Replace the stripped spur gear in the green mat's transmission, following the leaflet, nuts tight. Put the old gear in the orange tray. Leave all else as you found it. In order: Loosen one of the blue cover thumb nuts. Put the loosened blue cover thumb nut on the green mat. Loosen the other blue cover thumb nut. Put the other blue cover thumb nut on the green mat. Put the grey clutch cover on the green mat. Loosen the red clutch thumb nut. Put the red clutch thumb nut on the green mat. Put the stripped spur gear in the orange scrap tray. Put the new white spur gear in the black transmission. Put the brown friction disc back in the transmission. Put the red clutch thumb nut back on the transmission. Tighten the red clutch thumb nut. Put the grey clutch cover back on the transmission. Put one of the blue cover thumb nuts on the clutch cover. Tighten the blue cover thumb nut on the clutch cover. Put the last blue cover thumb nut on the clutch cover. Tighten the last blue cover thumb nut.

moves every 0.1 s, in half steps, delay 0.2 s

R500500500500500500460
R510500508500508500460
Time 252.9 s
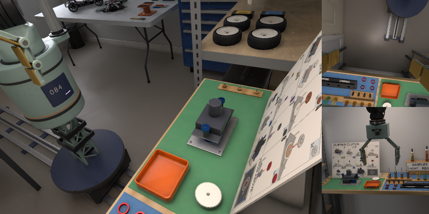C540 R408557327500600500552500586176e371384397

R524500518500522500460
R547500537500540500460
R570500553500552500460
R590500565500558500460
R602500570500558500460
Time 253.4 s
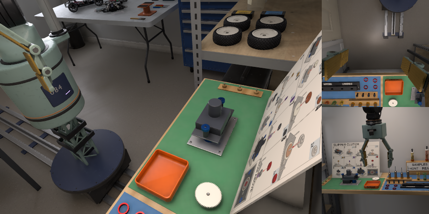C540 R415557332500600500568500573133e373384398

R609500572501558498460
R612500571503560495460
R613500567503560495460
R612502563503560495466
R614508560503562495500
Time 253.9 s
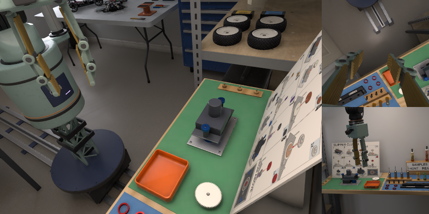C540 R442557350498600498596502528061e386385407

R612514555503562495500
R612520548503564495500
R611526543503564495500
R611530536502554493500
R614532531502540493500
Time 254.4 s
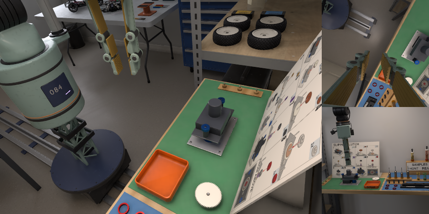C540 R471560364497600498596502471034e403390411

R614532525503522495500
R612534517503508495500
R608534508
R604532501
R601532491
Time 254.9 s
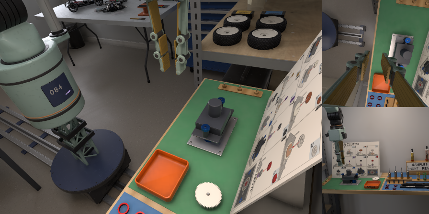C540 R499568371497600500585502448034e423401410

R597534484
R584534480
R567532478
R547524481498500494500
R529518486
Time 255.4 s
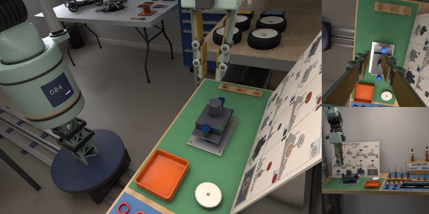C540 R523576369497600501586502448034e441415407

R512510492
R505504495
hold
hold
R499514498498514499497
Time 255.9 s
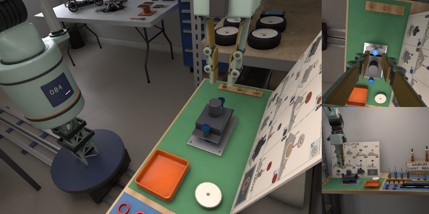C540 R528579367499600500586501448034e446420405

R498530499496532501500
R498550501496548501500
R500560500496554501500
R500556500496540501500
R500544500498520499500
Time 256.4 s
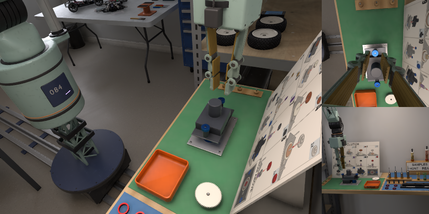C540 R528587366499600498570500428031e448422404

R498528501
R498516501
hold
R500502500
hold
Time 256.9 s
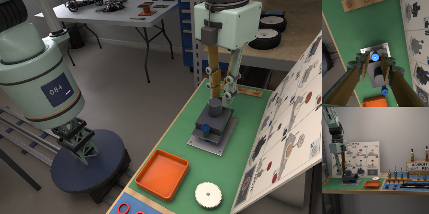C540 R528595366499600497559498419031e453427403

hold
R500500500500500500481
hold
hold
hold
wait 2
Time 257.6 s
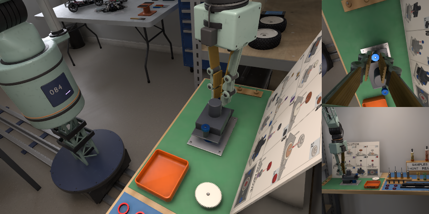C540 R528596366499600497559498419020e453428403

R502500499501482502500
R502500499501450502500
R502500499501426502500
R502500499501418502500
R500500500501418502500
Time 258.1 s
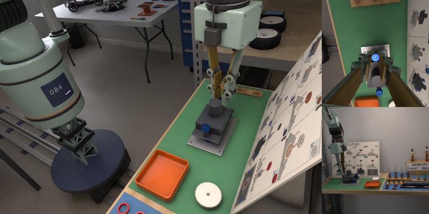C540 R528596366498600497576500435020e453428403

R500500500501418502500
R500500500501418504500
R500500500501418504500
R500500500501420504500
R500500500501420504500
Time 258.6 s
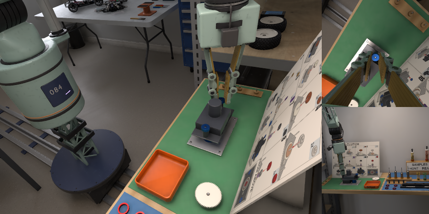C540 R528596366499600497600501504020e453427403

R500500500501418504500
R498500501501418504500
R498500501501418504500
R498500501501418504500
R498500501501418504500
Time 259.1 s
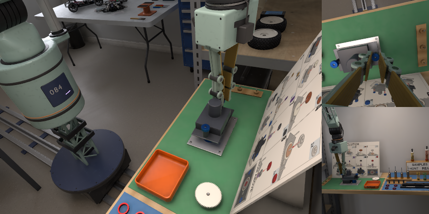C540 R529596366499600497571502570020e453428403

R498500499499418502500
R498500499499418504500
R498500499501418504500
R498500499501418504500
R498500499501418502500
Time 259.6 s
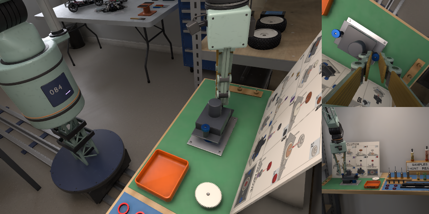C540 R529596367499600497505503600020e453428403

R498500499499418504500
R497500497499418504500
R497500497501420504500
R497500497501420502500
R497500497501418504500
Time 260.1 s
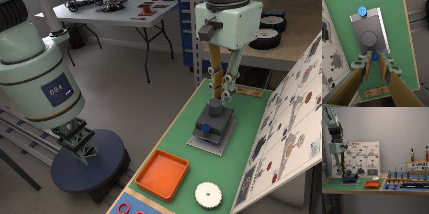C540 R529596367499600497436501577020e453428403

R499500496499418504500
R499500496499418504500
R499500496501418502500
R499500496501418502500
R499500496499418504500
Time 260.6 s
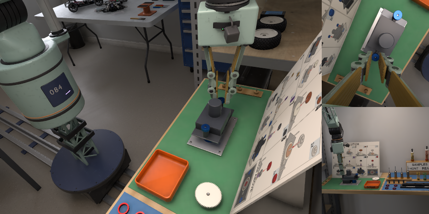C540 R528595367499600497401499513020e453428403

R499500496499420502500
R501500496499418502500
R501500496501434502510
R501500496499464502509
R501500496499488502500
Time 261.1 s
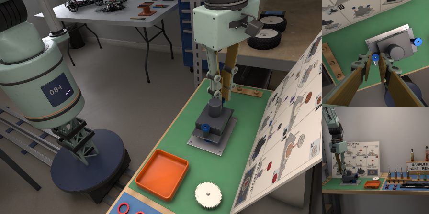C540 R528595367499600498418498443020e453427403

hold
hold
hold
hold
hold
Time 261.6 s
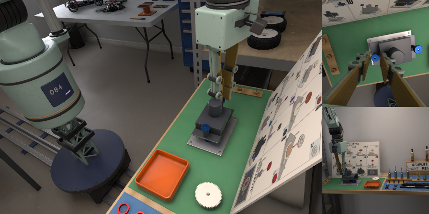C540 R528595367498600497424497435029e453428403

R499498498499532498500
R499496498499564498500
R500496500499582496500
R502496501499582496500
R500496500498580499500
R500496500498580499500
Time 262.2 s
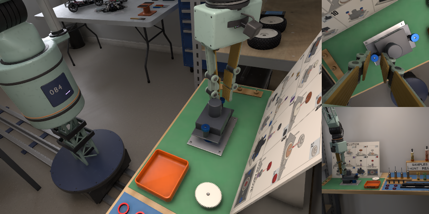C540 R528595366498600497406498467029e453427403

R500498500499580498500
R500496500499580498500
R502496499499580498500
R501496502498580499500
R500496500498580499500
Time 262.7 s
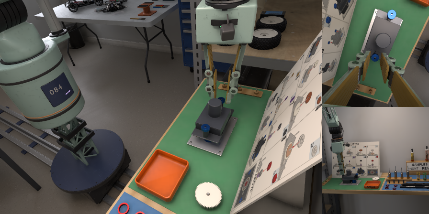C540 R528594366498600497408499539029e452427403

R500496500499580496500
R500496500499580496500
R498496501499580498500
R500496500498580499500
R502498499498580499500
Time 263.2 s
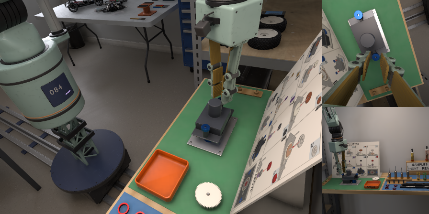C540 R528593366499600497457502590029e452426404

R500498500499580498500
R500498500499580498500
R500500500499580498500
R501500502497580497500
R498504499497580497500
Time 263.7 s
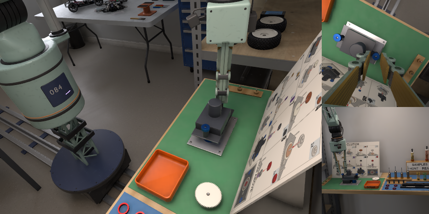C540 R528592366498600497529503596029e452426404

R496504501499580498500
R499504498499580498500
R502504499499580498500
R500502500499580496500
R500504500499580496500
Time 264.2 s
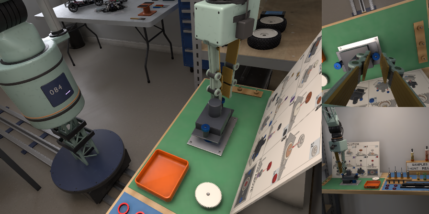C540 R528593366498600497585503552029e452427404

R500504500498580499500
R500504500498580499500
R500504500499580498500
R500502500499580496500
R502504499499580496500
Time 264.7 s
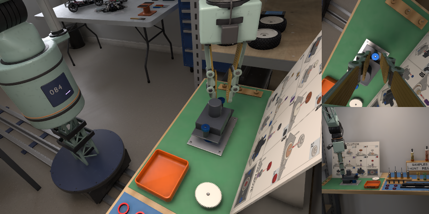C540 R528594366498600497598502482029e453427404

R501504502498580499500
R500502500498580499500
R500504500499580498500
R500504500499580496500
R500504500499580496500
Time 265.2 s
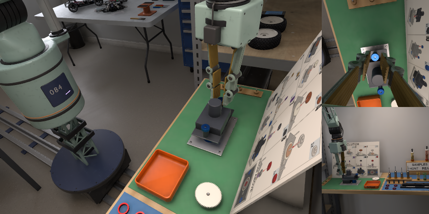C540 R528595366498600497562499421029e453428403

R501502502498580499500
R500500500498574499500
R500500500499548498500
hold
R499500498500502500500
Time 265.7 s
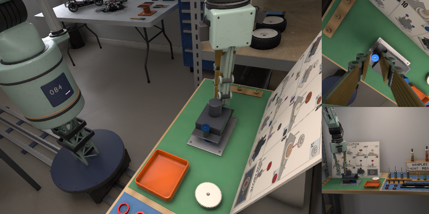C540 R528595366498600497495497400029e453428403

hold
hold
R501500502500496500484
R501500502500488500500
R500500500500462500500
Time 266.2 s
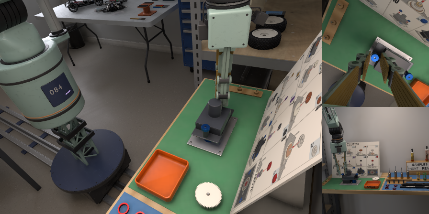C540 R528595366498600497486497401029e453428403

R499500498501434502500
R500500500501418504500
R500500500501414504492
R499500498502414501500
R499500498502416501500
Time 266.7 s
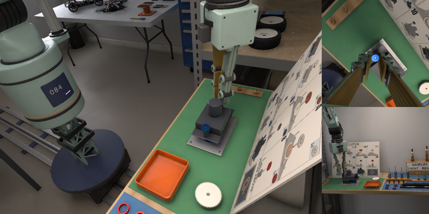C540 R528595367498600497527497404020e453428403

R499500498501418504500
R500500500499418504500
R499500498501416504500
R499500498503416503500
R499500498501416504500
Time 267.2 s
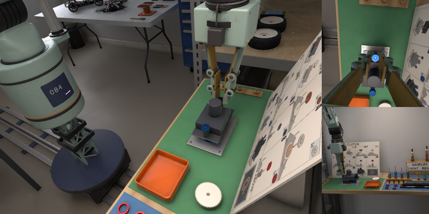C540 R528595367498600497586500449020e453428404

R499500498499416502500
R499500498501416502500
R501500498501416504500
R501500498501418504500
R500500500499418504500
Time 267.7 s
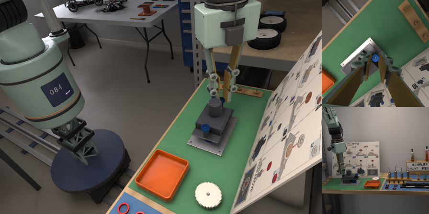C540 R528595367499600497597501524020e453427403

R499500498501416502500
R501500498501416504500
R501500498501416504500
R502500499499416504500
R500500500500416500500
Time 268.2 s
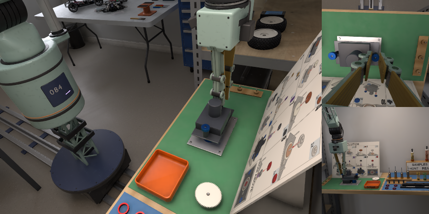C540 R528595367499600498554503584020e453428403

R500500500500416500500
R499500498501416502500
R501500498501418504500
R501500498501418504500
R500500500501416502500
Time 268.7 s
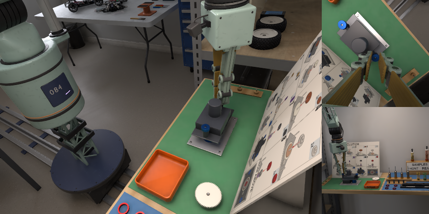C540 R528595367499600497488503599020e453427403

R500500500501416502500
R500500500501416504500
R500500500501416504500
R500500500501416504500
R499500498502416501500
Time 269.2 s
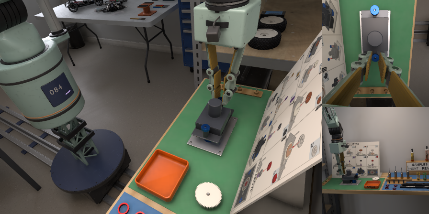C540 R528595367498600497418500558020e453428403

R499500498503416503500
R499500498501416504500
R500500500499416504500
R500500500499416502500
R500500500501422504510
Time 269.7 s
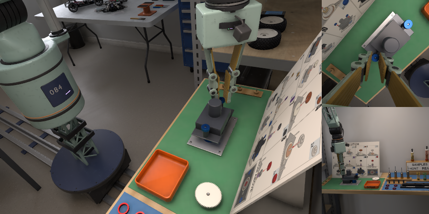C540 R528595367499600498401498485020e453428403

R500500500501448504509
R500500500501476502500
hold
R500500500500500500500
hold
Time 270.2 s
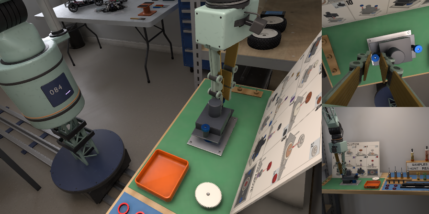C540 R528595367498600497424497436029e453428403

hold
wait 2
R500498500500532500500
R500496500499564498500
R502496499499580496500
R500496500499582496500
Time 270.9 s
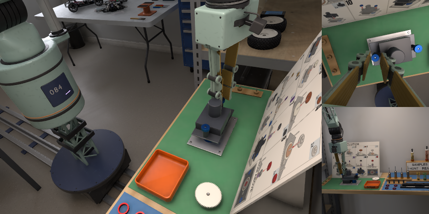C540 R528595367498600497419497441029e453428403

R500496500499582498500
R500496500498580499500
R500496500498580499500
R500496500499580498500
R499496498499580498500
